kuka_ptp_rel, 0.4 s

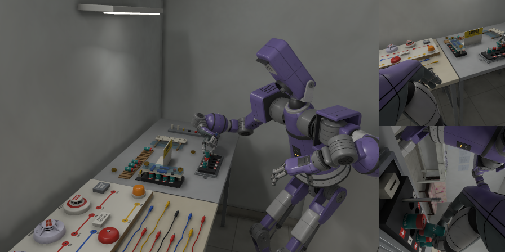R joints 10 46 30 103 122 -99 -136, 343 -312 896, 55 59 -59, -60 77 21, 7, tips 15 32 124, 17 63 125, 6 45 63, -10 43 56. L joints 112 96 -70 115 130 -73 -14, 361 297 1062, -27 -32 -91, -76 64 0, 96, tips 15 12 123, 21 -106 124, 4 -106 125, -13 -107 122. Torso joints 399. Base. Camera 1104 975 1582, -42 -84 -35, -90 43 5

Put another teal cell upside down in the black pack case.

R: PTP_REL {A1 -0.10, A2 -0.36, A3 -0.53, A4 -0.58, A5 -0.56, A6 0.02, A7 -0.96}
R: GRIP(0.0)
R: SET_thumb({thumb_x -1.1, thumb_y -10.9, thumb_z 5.1})
R: SET_index({index_x -1.7, index_y 11.0, index_z 5.0})
R: SET_middle({middle_x 0.1, middle_y 1.7, middle_z -1.7})
R: SET_ring({ring_x 0.0, ring_y 1.2, ring_z -0.1})
L: PTP_REL {A1 -0.05, A2 0.01, A3 -0.06, A4 0.02, A5 -0.02, A6 0.07, A7 -0.05}
